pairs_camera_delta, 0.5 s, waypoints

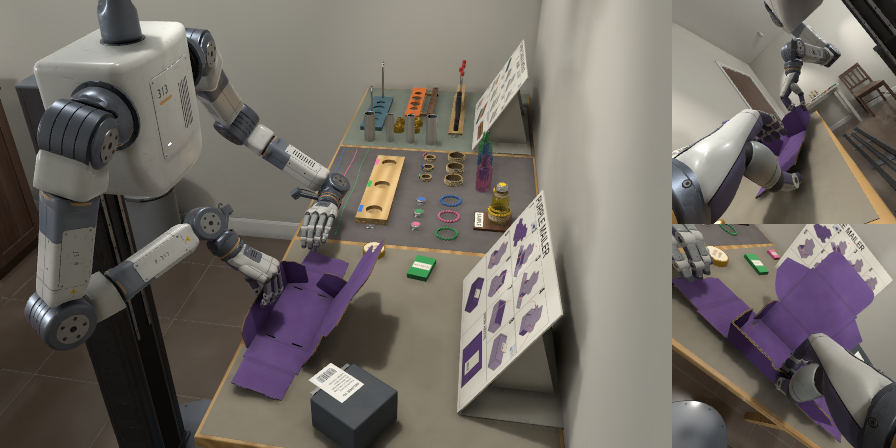R -156 158 1405, 4 85 53, 100 2 -10, 0, tips 15 39 123, 17 52 125, 4 50 123, -12 46 120, -28 51 109. L -66 59 1615, -14 96 -26, 18 28 94, 64, tips 15 -7 125, 21 -86 125, 4 -87 125, -12 -87 122, -27 -89 109. Base. Camera 1765, -3 -85 -53

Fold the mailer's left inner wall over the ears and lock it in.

R: position x=-1 y=+8 z=+4 rotation rx=-0.1 ry=+0.0 rz=+0.1 thumb thumb_x=-1 thumb_y=+21 thumb_z=-9 index index_x=+3 index_y=-14 index_z=-6 middle middle_x=+1 middle_y=-6 middle_z=-3 ring ring_x=+1 ring_y=-2 ring_z=-1 little little_x=+0 little_y=+0 little_z=+0 | L: position x=-4 y=+3 z=-19 rotation rx=+0.2 ry=+0.0 rz=-0.1 thumb thumb_x=+0 thumb_y=+0 thumb_z=+0 index index_x=+0 index_y=+0 index_z=+0 middle middle_x=+0 middle_y=+1 middle_z=+0 ring ring_x=+0 ring_y=+0 ring_z=+0 | base forward=+0 left=+0 turn_left=+0.0
